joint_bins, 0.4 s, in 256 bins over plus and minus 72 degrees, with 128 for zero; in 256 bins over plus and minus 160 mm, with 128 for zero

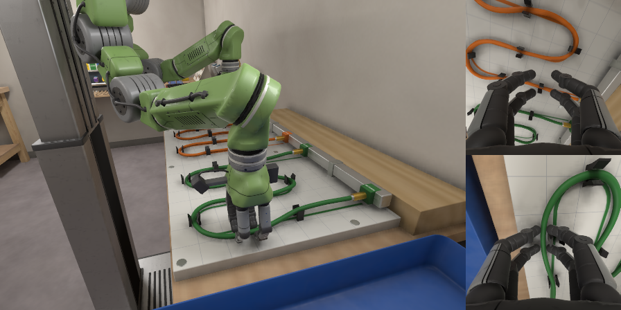R joints 58 -31 65 69 133 136 -18, 266 -459 -19, 2 11 -99, 0 99 11, 8, tips 18 -11 146, 18 13 147, -18 12 147, -18 -14 147. L joints -30 -31 72 75 111 158 -25, 379 29 74, 0 0 -100, 97 26 0, 24, tips 19 20 147, 18 -20 146, -18 -20 147, -18 20 147. Torso joints 791. Base. Camera 150 -815 299, 24 89 -40, 96 -27 -3

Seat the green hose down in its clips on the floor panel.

128 128 129 128 127 129 128 0 128 130 128 128 125 128 128 125 128 128 133 128 128 128 128 128 128 128 128 48 128 128 128 128 128 128 128 128 128 128 128 128 128 128 128 128
